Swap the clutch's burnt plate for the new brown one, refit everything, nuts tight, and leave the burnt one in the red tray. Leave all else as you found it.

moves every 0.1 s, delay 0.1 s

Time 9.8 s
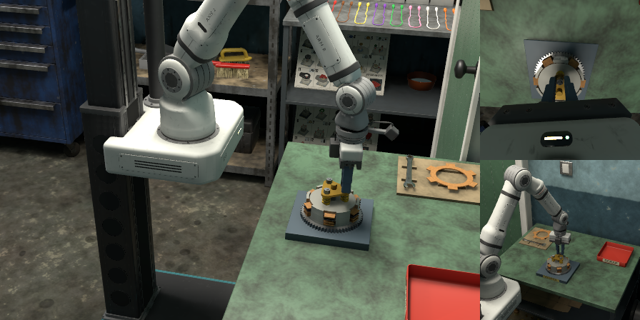C529 R561697568500600500491500400014e512569603

hold
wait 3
R500499500500486500500
R500499500500470499500
R500499500500455499500
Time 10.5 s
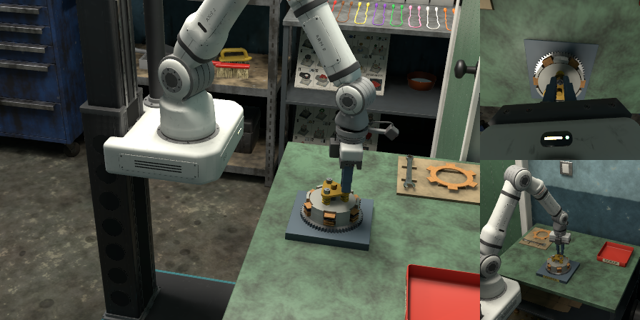C529 R561697568500600500496500400013e512569603

R500499500500446500500
R500499500500442500500
R500499500500441500500
R500499500500441500500
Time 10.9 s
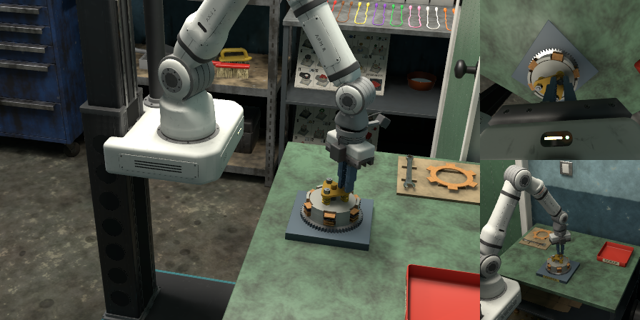C529 R561697568500600500562500422012e512569603

R500499500500440500500
R500499500500440500500
R500499500500441500500
R500499500500441500500
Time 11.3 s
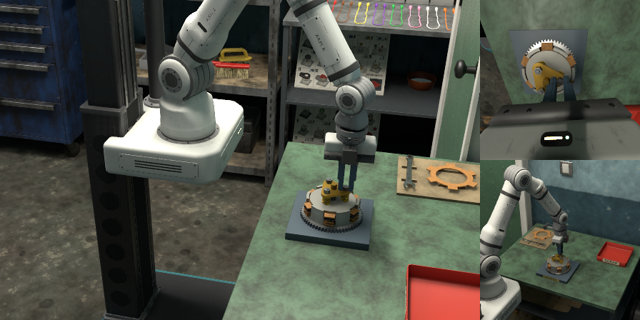C529 R561697568500600500600500494012e511569603

R500499500500441500500
R500499500500440500500
R500499500501440500500
R500499500501441500500
